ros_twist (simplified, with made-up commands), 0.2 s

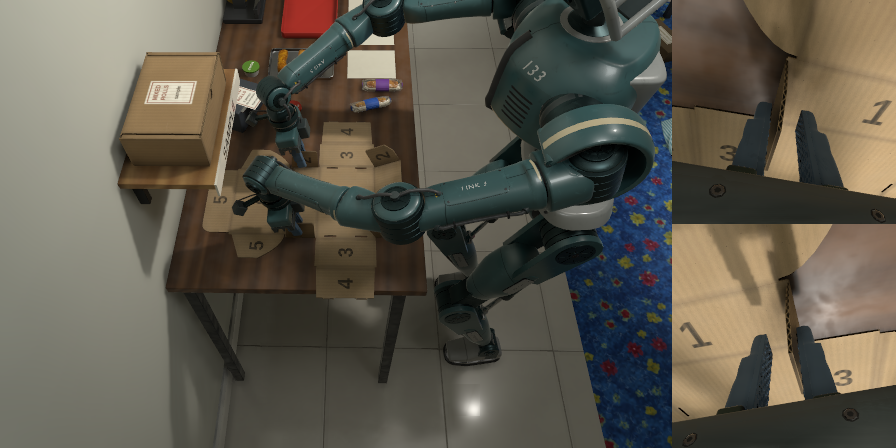R 548 -87 49, -23 7 -97, -2 -100 -6, 22. L 552 109 49, -24 -6 -97, 0 -100 6, 22. Base. Camera 442 764 1078, 2 -54 -84, -100 0 -2

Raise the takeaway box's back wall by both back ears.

right_twist: {linear: {x: 0.010, y: -0.030, z: -0.008}, angular: {x: -0.20, y: 0.35, z: 0.04}}
right_gripper: {position: 0.022}
left_twist: {linear: {x: 0.007, y: 0.030, z: -0.013}, angular: {x: 0.17, y: 0.37, z: -0.04}}
left_gripper: {position: 0.022}
cmd_vel: {linear: {x: 0.000, y: 0.000}, angular: {z: 0.00}}
